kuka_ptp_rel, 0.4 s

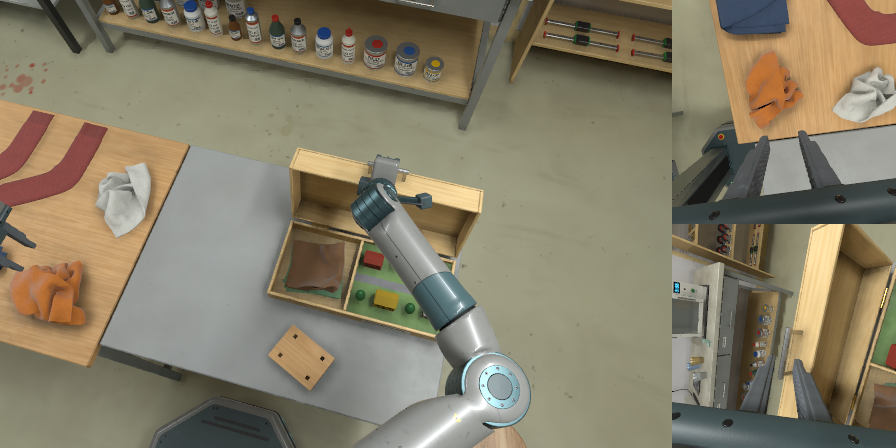R joints 81 49 -83 96 -131 61 -35, 810 -317 335, 70 1 -72, -72 -1 -70, 27. L joints 90 77 -95 128 -93 87 -39, 439 414 285, 0 0 -100, 100 0 0, 44. Torso joints 854. Base. Camera 268 -339 1265, 39 10 -92, 25 -97 0

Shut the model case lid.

R: PTP_REL {A1 -0.03, A2 -0.06, A3 -0.02, A4 -0.13, A5 -0.02, A6 -0.06, A7 -0.03}
